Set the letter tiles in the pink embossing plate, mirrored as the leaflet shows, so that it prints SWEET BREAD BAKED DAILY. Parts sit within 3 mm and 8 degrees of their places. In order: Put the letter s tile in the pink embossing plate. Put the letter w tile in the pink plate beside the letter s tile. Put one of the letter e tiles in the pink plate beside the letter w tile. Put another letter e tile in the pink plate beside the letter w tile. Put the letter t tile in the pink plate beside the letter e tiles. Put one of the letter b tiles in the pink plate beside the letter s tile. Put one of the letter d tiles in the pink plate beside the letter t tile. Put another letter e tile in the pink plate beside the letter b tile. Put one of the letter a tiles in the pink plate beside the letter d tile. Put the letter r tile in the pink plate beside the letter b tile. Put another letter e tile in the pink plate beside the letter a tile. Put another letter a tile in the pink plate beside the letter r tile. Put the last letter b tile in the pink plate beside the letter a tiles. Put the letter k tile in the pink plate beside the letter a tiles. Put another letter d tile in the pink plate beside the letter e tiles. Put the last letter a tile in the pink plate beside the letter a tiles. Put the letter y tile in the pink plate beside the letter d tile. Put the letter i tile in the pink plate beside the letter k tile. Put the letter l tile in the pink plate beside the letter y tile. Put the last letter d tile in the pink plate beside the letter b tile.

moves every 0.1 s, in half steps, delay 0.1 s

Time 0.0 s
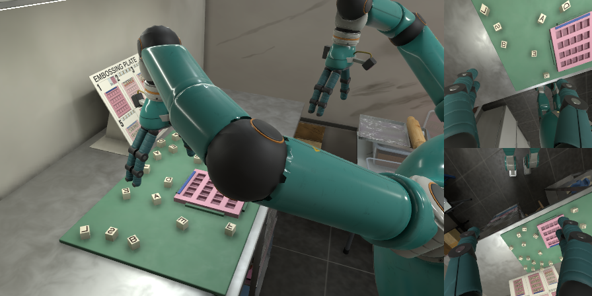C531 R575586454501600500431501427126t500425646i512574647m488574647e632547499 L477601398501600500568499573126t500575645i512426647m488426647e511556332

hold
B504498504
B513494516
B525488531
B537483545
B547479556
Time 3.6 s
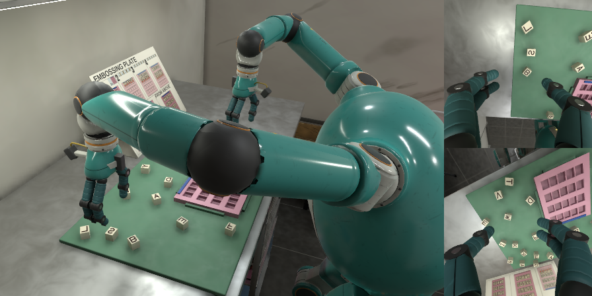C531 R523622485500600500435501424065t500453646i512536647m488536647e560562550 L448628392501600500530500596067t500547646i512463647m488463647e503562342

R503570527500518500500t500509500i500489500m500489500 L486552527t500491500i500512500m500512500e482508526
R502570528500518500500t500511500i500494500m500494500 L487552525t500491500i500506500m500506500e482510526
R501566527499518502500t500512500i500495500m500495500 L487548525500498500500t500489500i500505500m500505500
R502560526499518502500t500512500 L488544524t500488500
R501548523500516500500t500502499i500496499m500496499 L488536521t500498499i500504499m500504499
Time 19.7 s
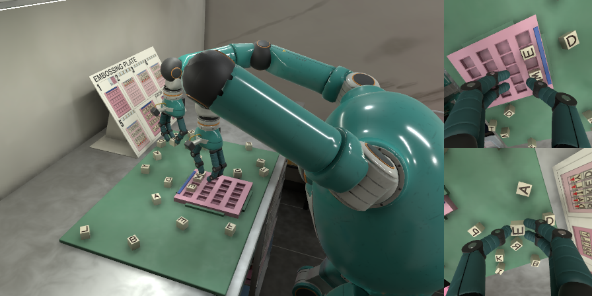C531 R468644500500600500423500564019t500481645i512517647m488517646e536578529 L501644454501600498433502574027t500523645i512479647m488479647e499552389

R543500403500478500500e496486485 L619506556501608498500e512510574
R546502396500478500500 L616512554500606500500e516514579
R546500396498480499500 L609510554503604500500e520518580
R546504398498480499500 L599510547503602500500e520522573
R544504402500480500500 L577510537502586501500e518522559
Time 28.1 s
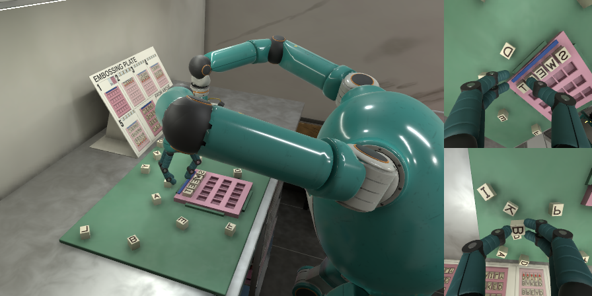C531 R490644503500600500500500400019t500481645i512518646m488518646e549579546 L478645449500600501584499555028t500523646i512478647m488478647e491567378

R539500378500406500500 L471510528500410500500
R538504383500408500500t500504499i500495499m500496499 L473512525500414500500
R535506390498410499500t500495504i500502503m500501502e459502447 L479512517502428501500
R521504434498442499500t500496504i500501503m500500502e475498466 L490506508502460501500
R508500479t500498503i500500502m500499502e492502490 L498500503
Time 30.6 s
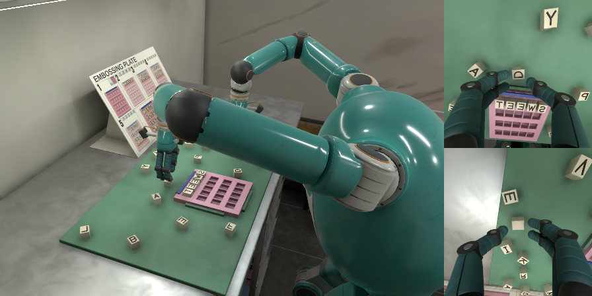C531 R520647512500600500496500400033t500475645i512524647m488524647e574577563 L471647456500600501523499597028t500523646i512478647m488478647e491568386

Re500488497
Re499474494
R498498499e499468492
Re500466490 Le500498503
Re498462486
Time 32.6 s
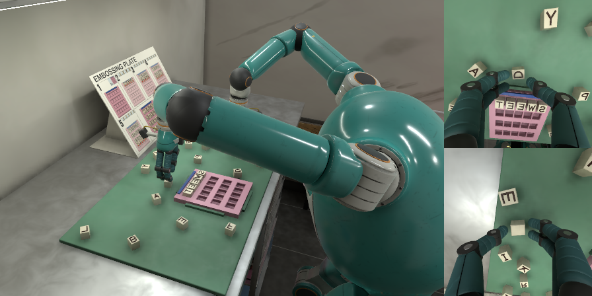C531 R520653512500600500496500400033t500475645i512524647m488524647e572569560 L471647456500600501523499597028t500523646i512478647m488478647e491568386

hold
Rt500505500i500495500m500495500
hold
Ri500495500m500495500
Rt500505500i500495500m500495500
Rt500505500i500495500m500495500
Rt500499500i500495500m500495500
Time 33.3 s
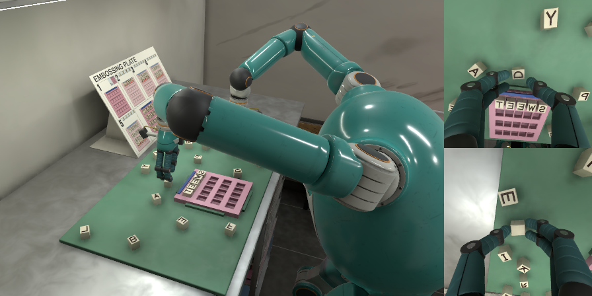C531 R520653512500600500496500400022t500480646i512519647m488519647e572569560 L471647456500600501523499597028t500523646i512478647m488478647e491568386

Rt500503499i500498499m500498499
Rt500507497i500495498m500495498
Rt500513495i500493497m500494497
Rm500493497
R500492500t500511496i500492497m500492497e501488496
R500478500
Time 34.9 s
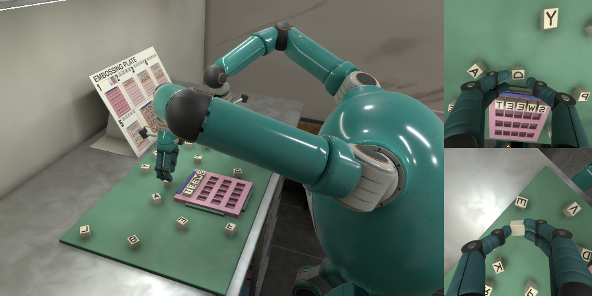C531 R519643509539588528557500418019t500481645i512517647m488517646e545568538 L471647456500600501523499597028t500523646i512478647m488478647e491568386

R499504477546428459500e422476356
R499504480550428467500e440466344
R501506484547434474500e460486372
R502502487535446485500e477498411
R503510492522464493500e488496433
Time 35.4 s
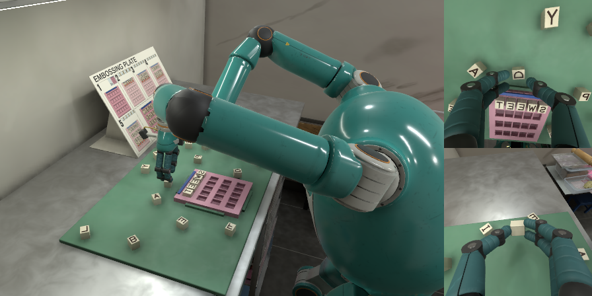C531 R519643506530554578593500464019t500481645i512517647m488517646e532564508 L471648455500600500523499597028t500523646i512478647m488478647e491568386

R503528500e491506460
R500538500e490520476
R500544500
R500534500
R500518500
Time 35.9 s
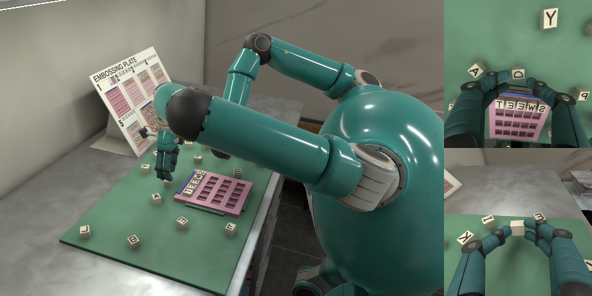C531 R519650506519545587598500479019t500481645i512517647m488517646e529567498 L471647456500600501523499597028t500523646i512478647m488478647e491568386

hold
R501500498
hold
R500500500
R500504500500498500500
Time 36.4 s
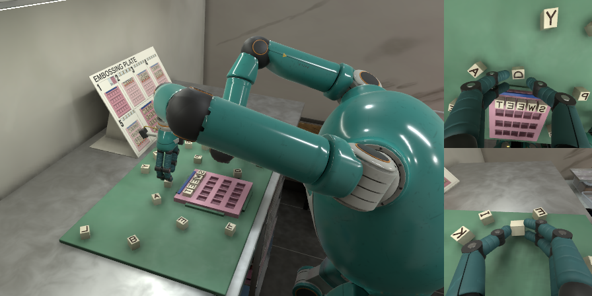C531 R519653506519546587598500479019t500481645i512517647m488517646e529569498 L471647456500600501523499597028t500523646i512478647m488478647e491568386

R500508500
R500508500
R500506500
R500506500
R500500500
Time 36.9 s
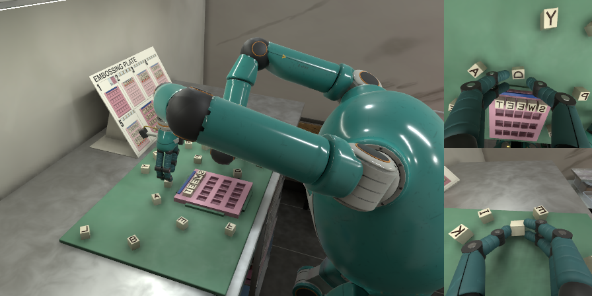C531 R519654506518545587598500480019t500481645i512517647m488517646e528570498 L471647456500600501523499597028t500523646i512478647m488478647e491568386

hold
hold
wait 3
Rt500506498i500495498m500495498
Rt500501500i500499500m500499500
Rt500499500i500501500m500501500
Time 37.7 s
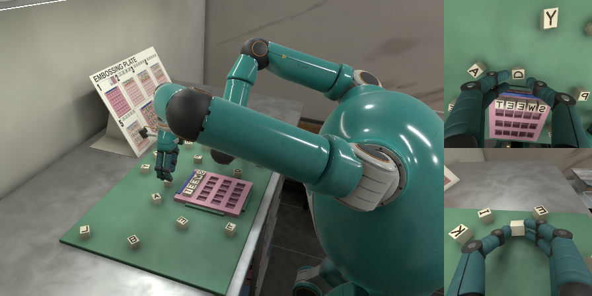C531 R519654506518545587598500480019t500481645i512518647m488517646e529570498 L471647456500600501523499597028t500523646i512478647m488478647e491568386

Rt500498500i500503500m500503500
Rt500497500i500504500m500504500
Rt500494500i500507500m500508500
Rt500492500i500509500m500511500
Ri500507500m500511500
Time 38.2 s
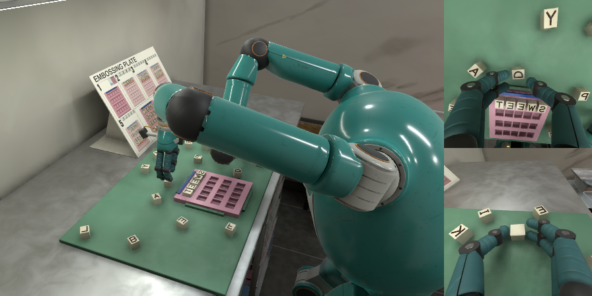C531 R519654506518546587598500480033t500474645i512524647m488524646e529570498 L471647456500600501523499597028t500523646i512478647m488478647e491568386

Rm500509500
Rm500506500
R500496500m500504501
R500488500m500502501
R500476500494502501500m500497500
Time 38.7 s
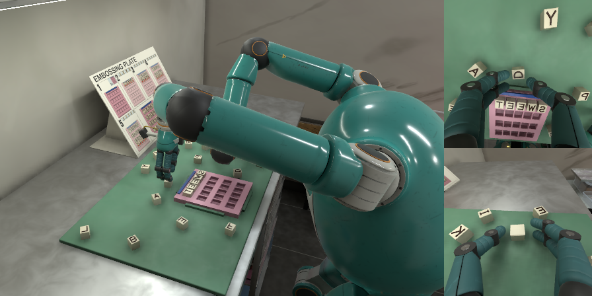C531 R519653506518545587598500480043t500471645i512528647m488533647e529570498 L471647456500600501523499597028t500523646i512478647m488478647e491568386

R499466502482502505500m500495500
R499464504464502509500
R500468507445500513500
R501478508434500515500e573444626
R503486509428500516500e588464637
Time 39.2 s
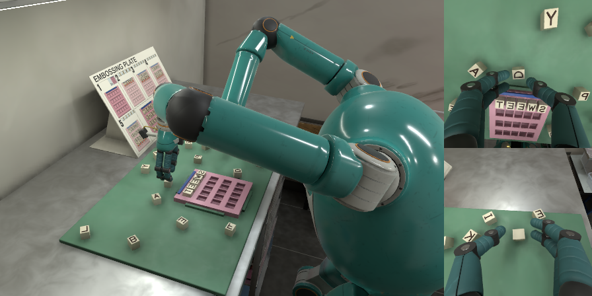C531 R519646506514572568598500479041t500471645i512528647m488529647e536558513 L471647456500600501523499597028t500523646i512478647m488478647e491568386

R501494508426500515500e598488639
R502502511428500516500
R502508511435500513500
R500506510449500511500
R501506506465500508500
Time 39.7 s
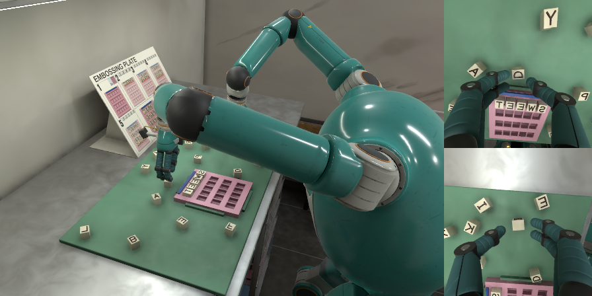C531 R519646507503599511598500479041t500471645i512528647m488529647e562556548 L471647456500600501523499597028t500523646i512478647m488478647e491568386

R500504503482500505500
hold
hold
R501508498501498498500t500502500i500497500m500497500
R501516498501496498500i500498500m500498500
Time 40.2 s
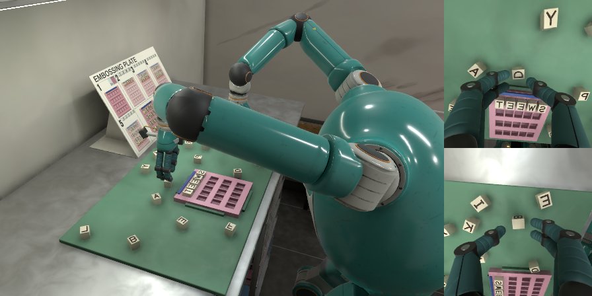C531 R519648507500600500598500480040t500471645i512528647m488528647e569560555 L471647456500600501523499597028t500523646i512478647m488478647e491568386

R501522498t500505499i500495499m500496499
R500524500t500501500i500499500m500499500
R500522500t500504499i500496499m500496499e492502497
R500516500t500501500i500499500m500498500
R500508500t500503500i500497500m500498500
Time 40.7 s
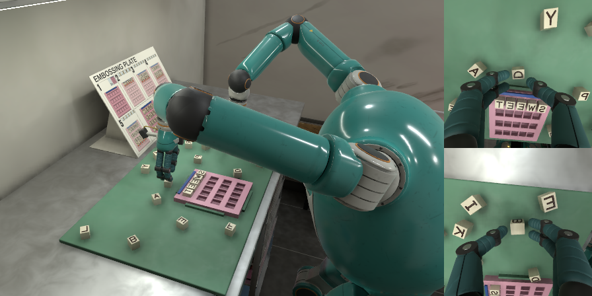C531 R519653507501600500598499481033t500475645i512524646m488525646e567562554 L471647456500600501523499597028t500523646i512478647m488478647e491568386

Rt500500501i500500501
Rt500502500i500498500m500498500
R500500500t500499500i500501500m500500501
Rt500503500i500496500m500497500
Rt500504500i500495500m500496500
Rm500495500
Rt500504500i500495500m500495500
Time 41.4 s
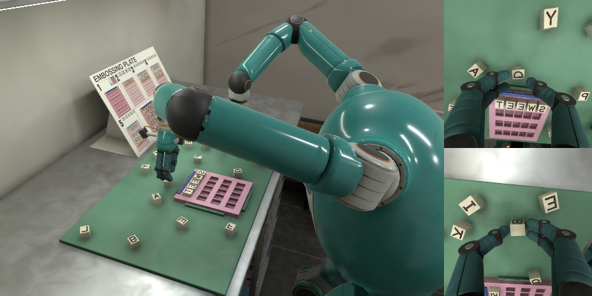C531 R519654507501600500598499481024t500479645i512520647m488521646e566562554 L471647456500600501523499597028t500523646i512478647m488478647e491568386

Rt500504500i500495500m500495500
Rt500499500i500499500m500499500
Rt500503499i500497499m500497499
Rt500508497i500494498m500494498
R500498500t500511496i500492497m500492497
R500484500
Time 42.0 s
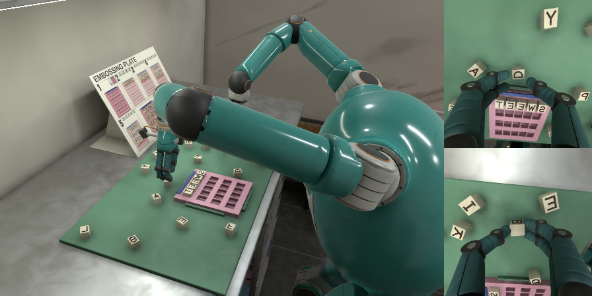C531 R519654507501600500598499481020t500480645i512517647m488518647e566562554 L471647456500600501523499597028t500523646i512478647m488478647e491568386

R500468500t500510496i500492497m500492497
R500454500
R500448500503500500500t500510497
R500466497511500498500
R497488493522500496500
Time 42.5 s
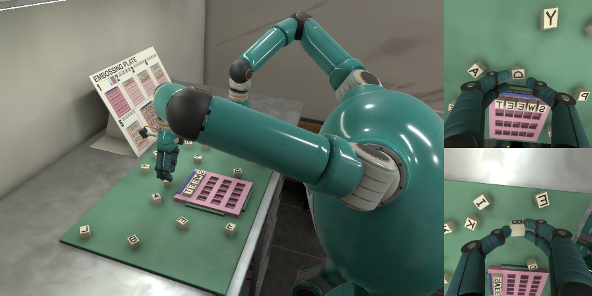C531 R519643507501600504598500481019t500481645i512517646m488517646e569558553 L471647456500600501523499597028t500523646i512478647m488478647e491568386

R495500489537500492500e436472438
R495502487551500489500e415466409
R497502483560500488500
R496502485561500489500
R496504485560500488500
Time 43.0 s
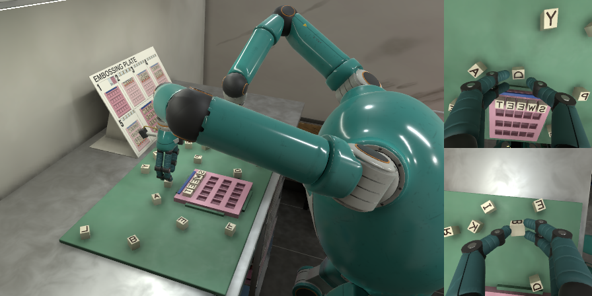C531 R519643505509587548598500481019t500481645i512517646m488517646e547552530 L471647456500600501523499597028t500523646i512478647m488478647e491568386

R496506485560500488500e426516375
R498506486560498488500e434530374
R496506488558498490500e446542385
R499504492545500492500e465538414
R499508494529500493500
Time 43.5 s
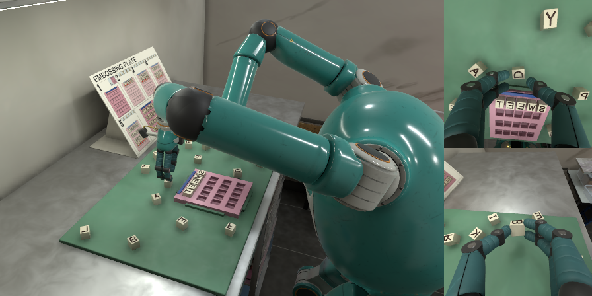C531 R518643502516551584598500481019t500481645i512517646m488517646e532560500 L471647455500600501523499597028t500523646i512478647m488478647e491568386

R498518499516500499500
R502534501
R502542501500500500500
R500540500
R500524500
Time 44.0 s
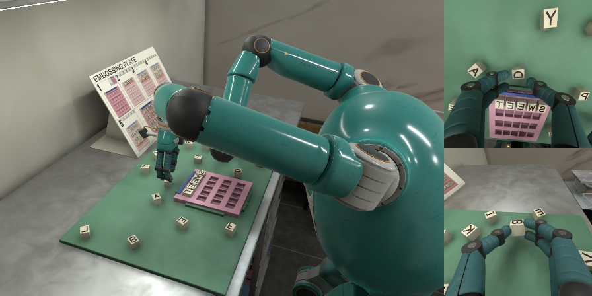C531 R518651502517545588598500481019t500481645i512517646m488517646e529569496 L471647456500600501523499597028t500523646i512478647m488478647e491568386

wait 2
R500500500
hold
R500504500
R500508500
R500510500
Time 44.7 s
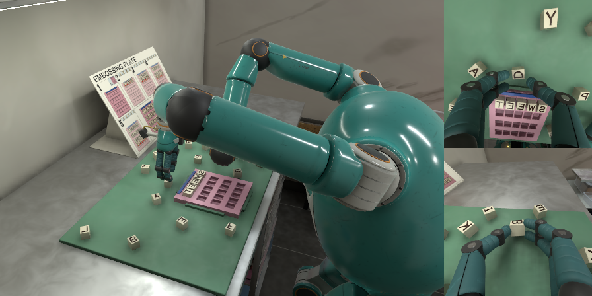C531 R518653502517545588598500481019t500481645i512517646m488517646e528570495 L471647456500600501523499597028t500523646i512478647m488478647e491568386

R500508500
R500506500
R500500500
hold
hold
hold
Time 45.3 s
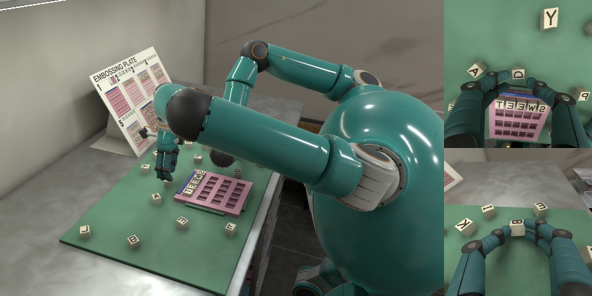C531 R518654502517545588598500481019t500481645i512517646m488517646e528571495 L471647456500600501523499597028t500523646i512478647m488478647e491568386

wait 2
Rt500507498i500495499m500495499
Rt500502500i500499500m500499500
Rt500499500i500501500m500501500
Rt500498500i500502500m500503500
Rt500497500i500504500m500504500
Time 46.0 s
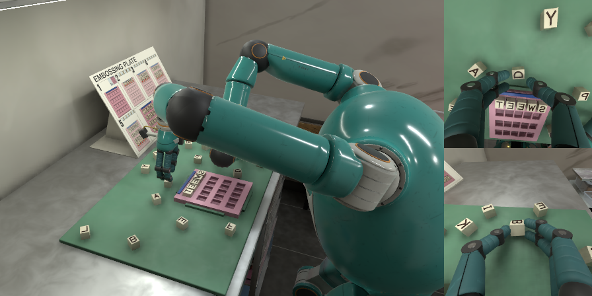C531 R518654502516545588598500481022t500479646i512518647m488518646e528571495 L471647456500600501523499597028t500523646i512478647m488478647e491568386

Rt500495500i500507500m500506500
Rt500492500i500509500m500511500
Rm500511500
Rm500510500
Rm500507501
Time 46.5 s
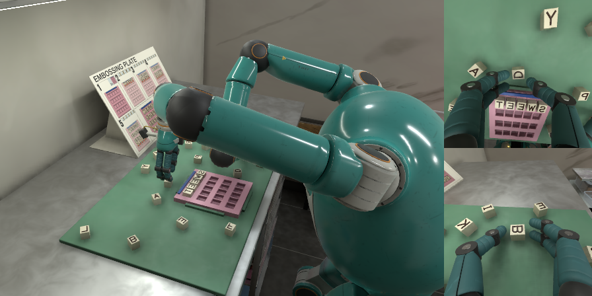C531 R518654502517545588598500481040t500471646i512528647m488529646e528571495 L471647456500600501523499597028t500523646i512478647m488478647e491568386

R500498500
R500488500
R500476500494500501500m500499500
R500466500481500503500m500496500
R500464503464500506500
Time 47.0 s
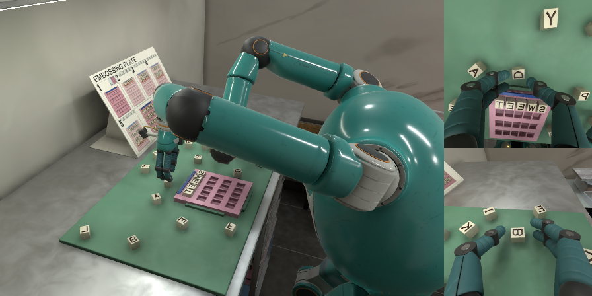C531 R518650502516548586598500482043t500470646i512528647m488533647e529568497 L471647456500600501523499597028t500523646i512478647m488478647e491568386

R500468507447500509500
R499478509435500513500m500498500e566444626
R500486510429500514500e580460636
R501492508428500513500e591486642
R501498508426500515500e601510641
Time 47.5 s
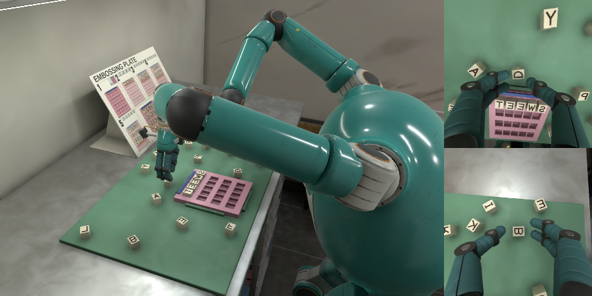C531 R518645503508591542598500482041t500470646i512528647m488529647e548554532 L471647456500600501523499597028t500523646i512478647m488478647e491568386

R502506511432500514500
R500508510446500511500
R501508506464500506500
R500504503481500503500
R500502500494500501500
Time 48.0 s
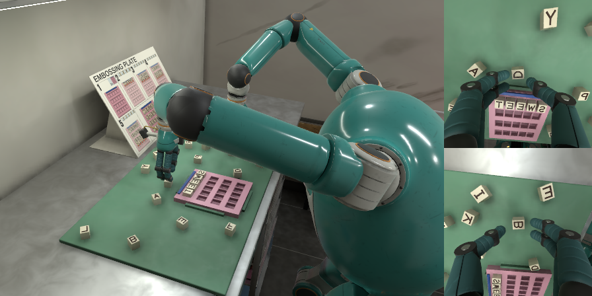C531 R518647503500600501598500482041t500470646i512528647m488529647e565560552 L471647456500600501523499597028t500523646i512478647m488478647e491568386

hold
hold
R502502501t500501500i500499500m500499500 L499502502500494500500t500503500i500497500m500498500
Rt500504499i500496499m500496499 L497504500500490500500
R501502498t500503500i500496500m500496500 L497504500500488500500
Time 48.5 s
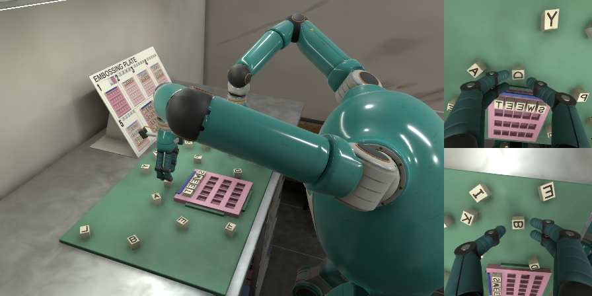C531 R518647503500600500598500482039t500471645i512527647m488528647e566561553 L471647456500600501520499598031t500524646i512476647m488477647e491568386

R501502498t500503499i500497499m500497499 L497504500500488500500
Rt500507499i500495499m500495499 Lm500499500
Rt500501500i500499500m500499500
Rt500504499i500496499m500496499
Rt500498501i500502501m500501501
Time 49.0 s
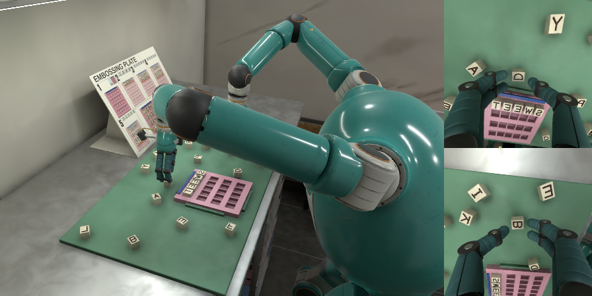C531 R518648503500600500598500482028t500477644i512522646m488522646e566561553 L470648456500600500514500599033t500525646i512475647m488476647e491568387

R500502500t500498501
R500510500m500502501
R500518500
R500520500
R500520500e494504498
R500514500e495500497
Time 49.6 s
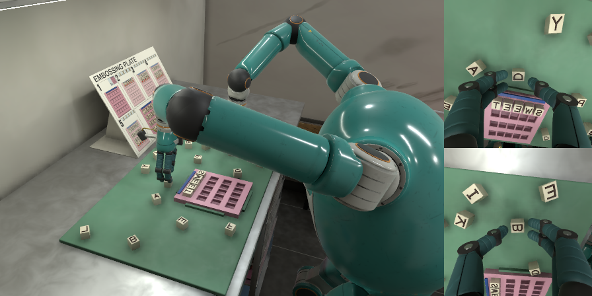C531 R518651503500600500598500482032t500475646i512524647m488524647e565562553 L470648456500600500514500599033t500525646i512475647m488475647e491568387

R500510500
hold
hold
hold
Rt500505500i500495500m500495500
hold
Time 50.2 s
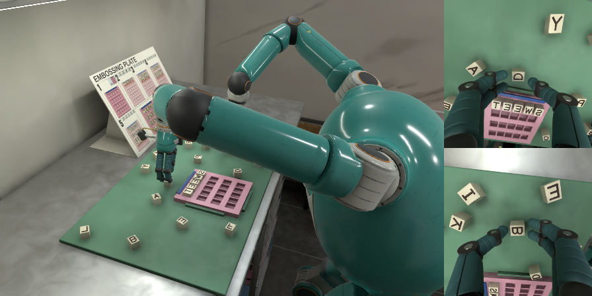C531 R518653503500600500598500482032t500475646i512524647m488524647e564563553 L470648456500600501514499599033t500525646i512475647m488475647e491568387

Rt500505500i500495500m500495500
Rt500505500i500494500m500495500
Rt500505500i500495500m500495500
Rt500501500i500498500m500499500
Rt500504498i500497498m500497498
Rt500509496i500494497m500494497
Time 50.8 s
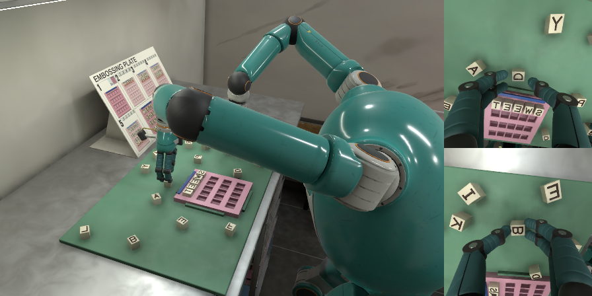C531 R518653503500600500598500482021t500480646i512518647m488518647e564562553 L470648456500600501514499599033t500525646i512475647m488475647e491568387

Rt500512495i500492497m500491497
hold
R500492500
R500476500i500492497
R497466491500502500500
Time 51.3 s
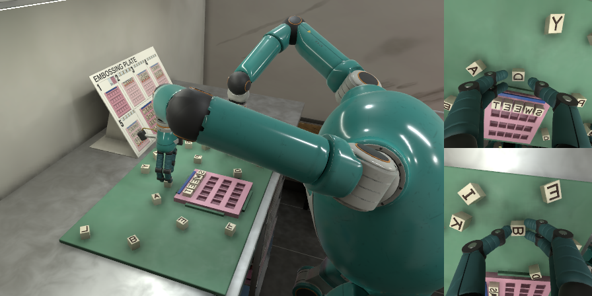C531 R518652503500600500598500482019t500482645i512518646m488518646e565562553 L470648456500600500514500599033t500525646i512475647m488475647e491568387

R491464474501504498500
R481470450500506500500 L500500500498500499500
R472478425500508500500e448480449 L500500500
R466488406498508499500e431484430
R461496392498508499500e426492421
